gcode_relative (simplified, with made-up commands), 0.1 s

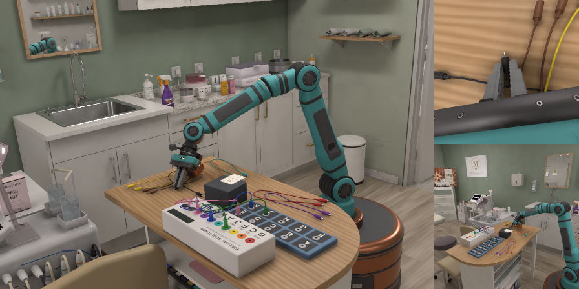R 833 -277 18, 58 13 -80, 21 -98 -1, 11. Base. Camera 1858 1048 740, -65 -69 -32, -71 70 -6

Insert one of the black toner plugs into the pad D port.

G91 G1 X0.2 Y-0.2 Z9.7 A0.0 B0.0 C0.0 S0.0
